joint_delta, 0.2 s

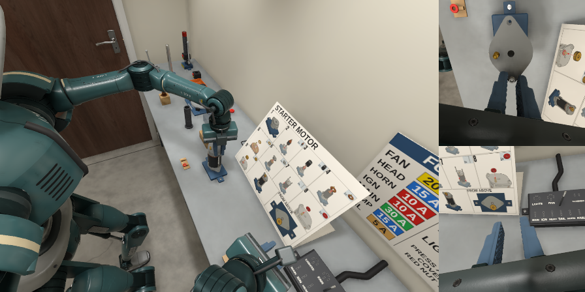R joints 47 76 -45 116 -119 50 29, 533 -331 198, 75 19 -64, 24 -97 -1, 24. L joints 92 13 -91 68 -89 90 134, 545 41 147, 1 0 -100, 98 -20 1, 14. Torso joints 412. Base. Camera 352 -404 673, 28 64 -71, 93 -37 3

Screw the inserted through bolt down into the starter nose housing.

L500500500500500500495486 B500500500
